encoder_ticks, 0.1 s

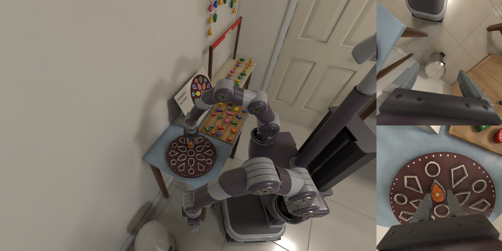R joints 14 34 26 90 0 29 -101, 461 -286 59, 1 -1 -100, -100 3 -1, 39. L joints 1 26 19 96 0 39 -1, 466 195 134, 0 0 -100, 0 100 0, 94. Torso joints 657. Base. Camera 455 405 1030, 2 -65 -76, -100 2 -5
2202,2432,2348,3074,2046,2376,894,39,2058,2348,2267,3137,2047,2487,2038,94,657,0,0,2048

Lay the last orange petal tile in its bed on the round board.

2236,2373,2362,3134,2054,2366,853,43,2058,2348,2268,3137,2047,2487,2039,94,657,0,0,2048
